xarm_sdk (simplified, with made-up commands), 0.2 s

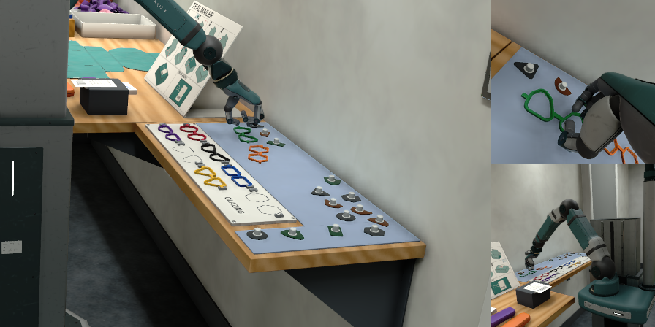R -28 -603 26, 6 -2 -100, -26 -97 0, 8, tips 17 31 107, 18 64 108, 6 43 75. Base. Camera -1953 197 653, 87 -37 -33, -36 -93 11
arm.set_servo_cartesian([-27.5, -603.5, 25.8, 179.9, -3.8, -15.0])
arm.set_gripper_position(68)
arm.move_thumb(17.5, 30.9, 106.6)
arm.move_index(17.7, 63.5, 108.3)
arm.move_middle(6.3, 43.4, 74.7)
base.move(0.0, 0.0, 0.0)

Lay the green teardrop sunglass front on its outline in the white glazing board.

arm.set_servo_cartesian([-22.8, -607.8, 22.7, 179.9, -3.8, -14.5])
arm.set_gripper_position(69)
arm.move_thumb(17.5, 30.3, 106.0)
arm.move_middle(6.4, 43.7, 74.6)
